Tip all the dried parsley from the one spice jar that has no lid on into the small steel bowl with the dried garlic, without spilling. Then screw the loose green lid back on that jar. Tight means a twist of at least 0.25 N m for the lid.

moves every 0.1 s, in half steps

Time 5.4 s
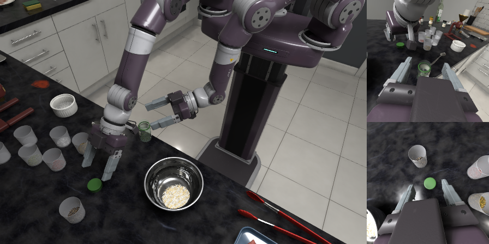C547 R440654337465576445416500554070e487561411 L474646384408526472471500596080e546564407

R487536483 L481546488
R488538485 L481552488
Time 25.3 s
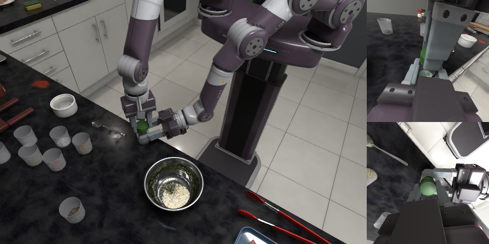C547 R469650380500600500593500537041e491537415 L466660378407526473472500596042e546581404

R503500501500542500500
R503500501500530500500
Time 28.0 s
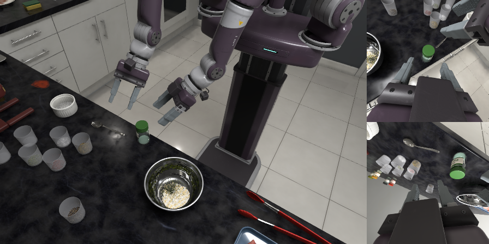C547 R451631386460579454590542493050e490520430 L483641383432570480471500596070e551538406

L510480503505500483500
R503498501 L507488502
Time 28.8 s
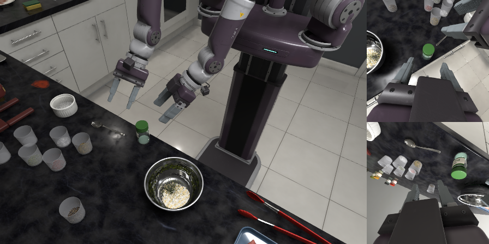C547 R451631387459579454590542493050e490520431 L484639384436574481471500596070e552534406

hold
hold
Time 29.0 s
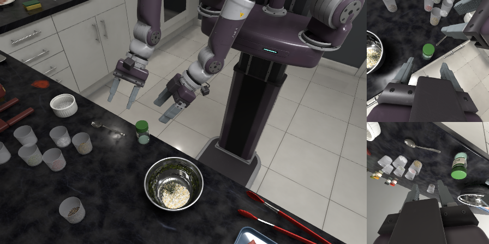C547 R451631387459579454590542493050e490520431 L484639384436574481471500596070e552534406

done
